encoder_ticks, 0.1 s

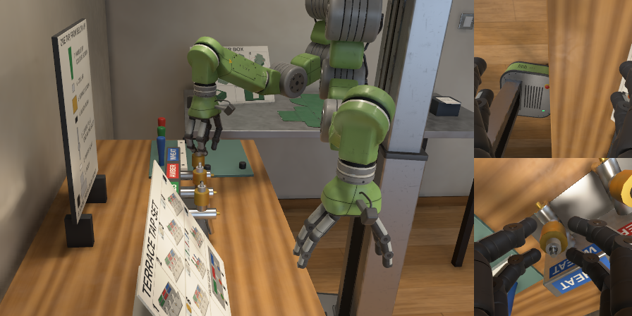R joints -41 -3 63 55 116 152 92, 420 94 172, 0 0 -100, 42 91 0, 30, tips 19 -23 147, 18 23 147, -18 22 147, -18 -22 147. L joints 85 -19 78 57 112 158 -146, 115 596 188, 0 0 -100, 99 13 0, 126, tips 18 74 147, 18 -74 147, -18 -74 147, -18 74 147. Torso joints 765. Base. Camera 278 1280 648, 4 -92 -39, -100 -6 4
1586,2009,2766,2674,3367,3783,3091,30,19,-23,147,18,23,147,-18,22,147,-18,-22,147,3017,1833,2940,2696,3318,3841,388,126,18,74,147,18,-74,147,-18,-74,147,-18,74,147,765,0,0,2048

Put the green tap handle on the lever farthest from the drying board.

1588,2000,2868,2603,3309,3849,3021,28,19,-23,147,18,23,147,-18,21,147,-18,-21,147,3017,1833,2940,2696,3319,3841,388,126,18,74,147,18,-74,147,-18,-74,147,-18,74,147,765,0,0,2048
